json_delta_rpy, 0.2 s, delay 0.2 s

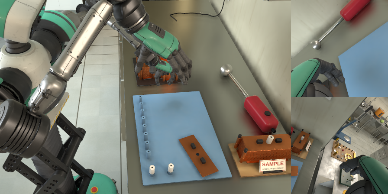R 479 -130 578, 0 0 -100, 100 0 0, 96, tips 15 -12 123, 21 106 124, 4 106 125, -13 107 122, -28 104 102. L 446 373 125, -2 6 -100, -92 -40 0, 39, tips 15 -20 125, 24 -73 125, 6 -74 125, -10 -40 66, -21 -39 59. Base. Camera 533 -667 990, -12 72 -68, 98 18 1

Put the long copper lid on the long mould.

{"left": {"position": {"x": 28.5, "y": -46.3, "z": -8.3}, "rotation": {"roll": -0.7, "pitch": 0.0, "yaw": 1.9}}}
